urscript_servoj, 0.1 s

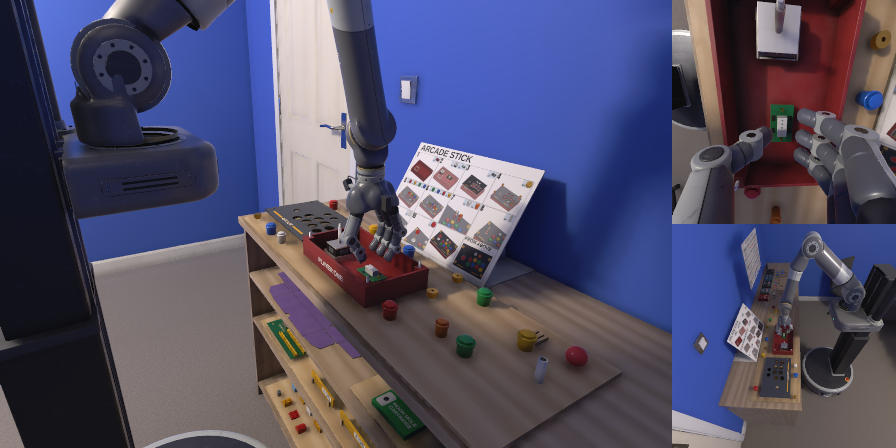R joints 5 43 2 122 -2 12 -5, 510 -18 84, 7 2 -100, 100 -5 7, 30, tips 0 -28 176, 30 26 178, 0 26 178, -30 26 178. Torso joints 870. Base. Camera -5 -688 477, 49 79 -36, 85 -53 1
servoj([0.0873, 0.7530, 0.0343, 2.1347, -0.0309, 0.2092, -0.0905])
rq_move(204)
set_thumb([0.000, -0.028, 0.176])
set_index([0.030, 0.026, 0.178])
set_middle([0.000, 0.026, 0.178])
set_ring([-0.030, 0.026, 0.178])
set_torso([0.870])
set_base([0.000, 0.000, 0.0000])

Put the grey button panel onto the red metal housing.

servoj([0.0207, 0.6953, 0.0161, 2.1329, -0.0352, 0.2863, -0.0698])
rq_move(132)
set_thumb([0.000, -0.053, 0.176])
set_index([0.030, 0.049, 0.178])
set_middle([0.000, 0.049, 0.178])
set_ring([-0.030, 0.049, 0.178])
